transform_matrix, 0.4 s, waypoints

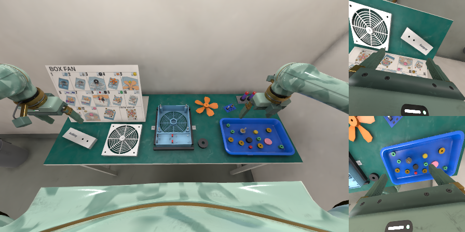R 412 -359 164, -1 0 -100, 0 -100 0, 110. L 387 430 190, 0 0 -100, 2 100 0, 110. Base. Camera 131 -1 621, 53 -1 -85, -2 -100 0
right matrix: 1.000 0.002 -0.007 0.412 0.002 -1.000 0.000 -0.359 -0.007 0.000 -1.000 0.164; gripper: 0.110
left matrix: -1.000 0.022 -0.003 0.387 0.022 1.000 -0.003 0.430 0.003 -0.003 -1.000 0.190; gripper: 0.110
base: 0.000 0.000 0.000

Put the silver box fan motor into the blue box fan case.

right matrix: 1.000 0.002 0.003 0.411 0.002 -1.000 0.000 -0.359 0.003 0.000 -1.000 0.116
left matrix: -1.000 0.023 -0.004 0.387 0.023 1.000 -0.003 0.430 0.004 -0.003 -1.000 0.142
